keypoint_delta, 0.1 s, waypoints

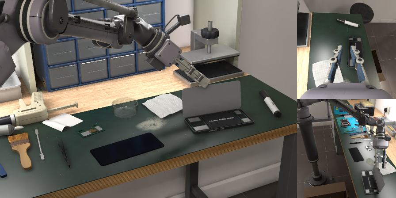R 117 449 1022, 73 68 12, 28 -12 -95, 24. Camera 549, -1 44 90, 100 2 0

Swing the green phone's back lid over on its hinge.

R512516502501499493497501507
